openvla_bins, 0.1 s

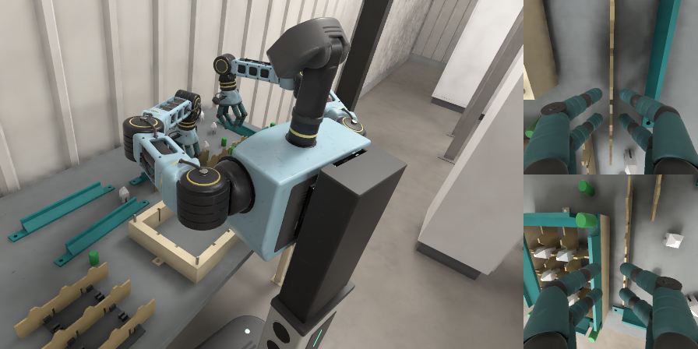R -109 -190 1292, 9 89 45, -86 -16 48, 22, tips 19 -19 131, 19 19 131, -19 19 131, -19 -19 131. L -273 -51 1198, -17 80 57, -83 -43 35, 20, tips 19 18 131, 19 -18 131, -19 -18 131, -19 18 131. Base. Camera 760, 17 -80 -57

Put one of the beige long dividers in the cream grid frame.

128 128 128 128 128 128 50 128 128 128 128 128 128 128 128 128 128 128 128 128 131 131 128 128 128 26 128 128 128 128 128 128 128 128 128 128 128 128 128 128 128
